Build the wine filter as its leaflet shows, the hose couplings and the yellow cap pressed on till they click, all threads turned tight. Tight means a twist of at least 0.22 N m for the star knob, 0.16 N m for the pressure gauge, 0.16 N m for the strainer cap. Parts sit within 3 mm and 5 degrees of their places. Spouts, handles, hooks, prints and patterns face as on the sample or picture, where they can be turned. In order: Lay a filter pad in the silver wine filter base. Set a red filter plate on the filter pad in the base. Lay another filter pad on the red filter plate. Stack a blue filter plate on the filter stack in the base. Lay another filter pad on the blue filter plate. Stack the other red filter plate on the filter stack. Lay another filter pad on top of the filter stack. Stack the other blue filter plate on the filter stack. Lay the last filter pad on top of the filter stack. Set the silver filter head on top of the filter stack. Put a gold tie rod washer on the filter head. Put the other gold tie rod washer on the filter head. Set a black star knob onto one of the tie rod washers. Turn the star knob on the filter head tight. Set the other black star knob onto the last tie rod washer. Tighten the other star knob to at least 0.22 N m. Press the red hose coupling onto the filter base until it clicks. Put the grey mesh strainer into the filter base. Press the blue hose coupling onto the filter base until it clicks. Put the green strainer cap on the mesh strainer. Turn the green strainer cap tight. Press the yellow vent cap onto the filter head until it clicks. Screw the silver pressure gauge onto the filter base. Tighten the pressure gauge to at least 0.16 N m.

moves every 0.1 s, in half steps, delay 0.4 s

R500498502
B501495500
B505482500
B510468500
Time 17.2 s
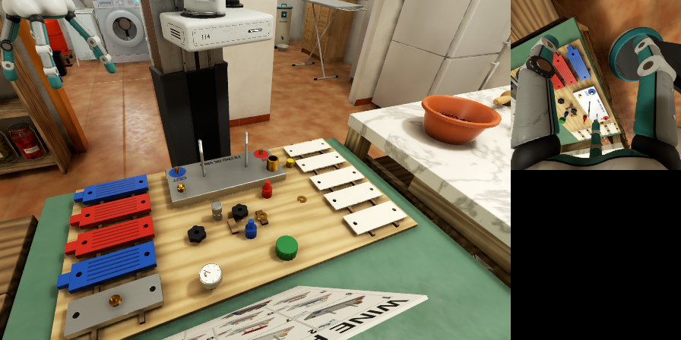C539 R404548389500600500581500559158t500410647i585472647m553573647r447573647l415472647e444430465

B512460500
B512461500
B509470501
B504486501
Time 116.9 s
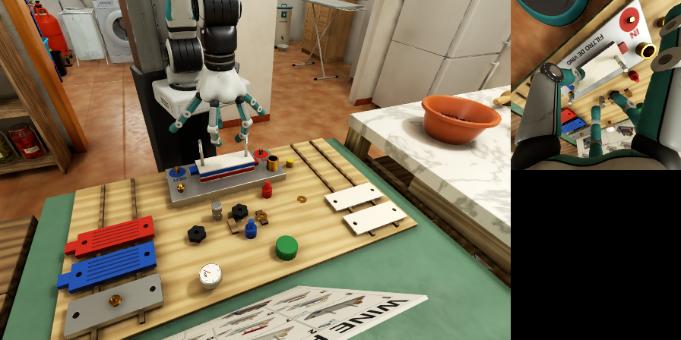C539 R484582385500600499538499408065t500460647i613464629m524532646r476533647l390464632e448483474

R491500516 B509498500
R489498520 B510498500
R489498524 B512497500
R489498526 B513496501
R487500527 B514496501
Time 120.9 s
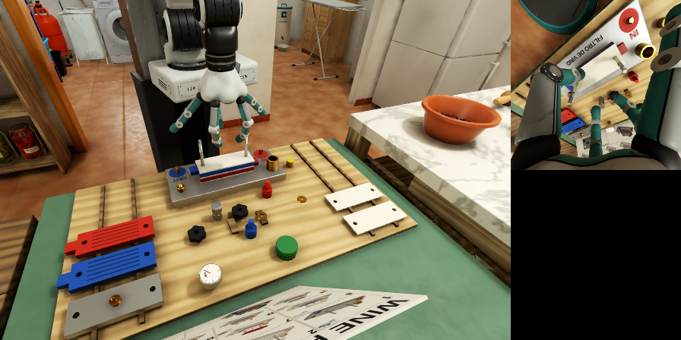C539 R484583386500600500539500408065t500460647i613464629m524532646r476533647l390465632e454458461

Re511468472
Re511470472
Re511470472
Re513472471
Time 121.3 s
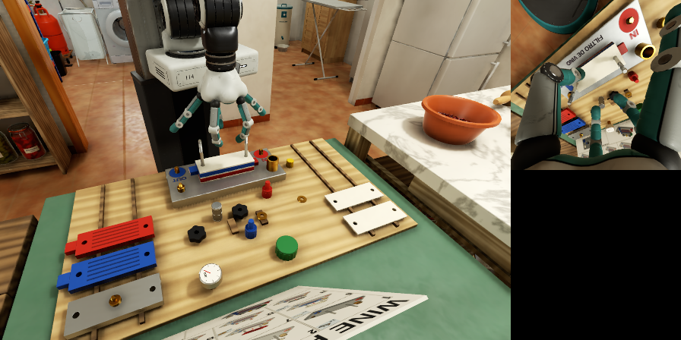C539 R484583386500600500539500408065t500460647i613464629m524532646r476533647l390465632e456451455

Re513472471
Re513474471
Re511476474
Re509482480
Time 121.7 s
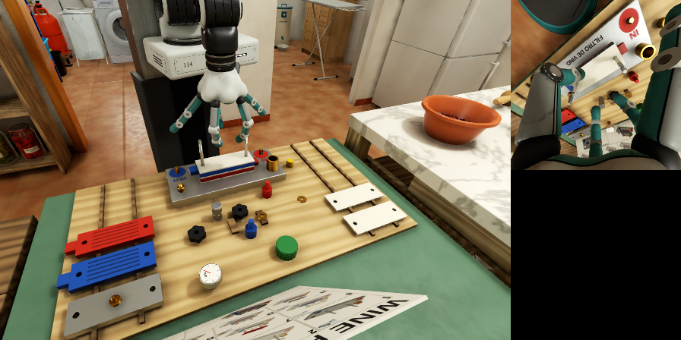C539 R484583386500600500539500408065t500460647i613464629m524532646r476533647l390465632e459444449

Re507486484
R498496502e506488488
Re504490490
hold
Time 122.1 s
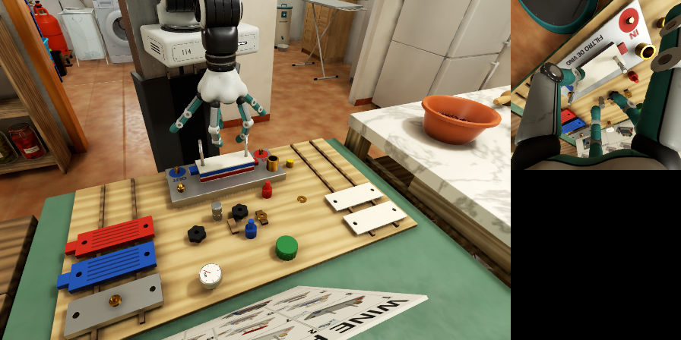C539 R484583385500600500539500408065t500460647i613464629m524532646r476533647l390465632e461438442

Re502494494
hold
hold
hold
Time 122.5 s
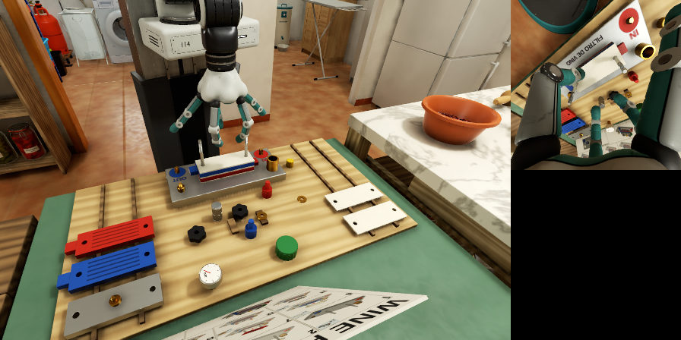C539 R484583386500600499538499408065t500460647i613464629m524532646r476533647l390465632e463436439

hold
R498492500
R498486500500502500500
R492474494500514500500
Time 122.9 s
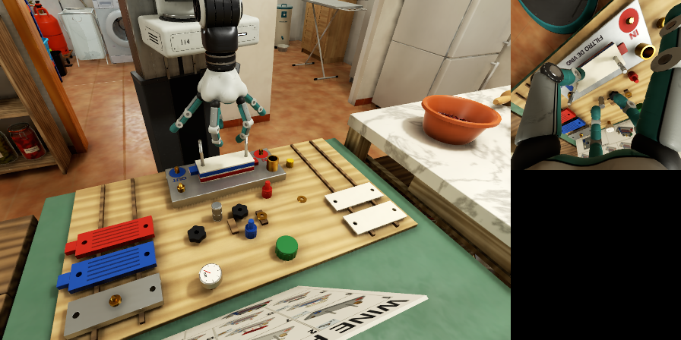C539 R484583386500600499539499408065t500460647i613464629m524532646r476533647l390465632e463435438

R481464487500528500500
R469470473500548500500
R459482464500566500500
R452496458500576498500
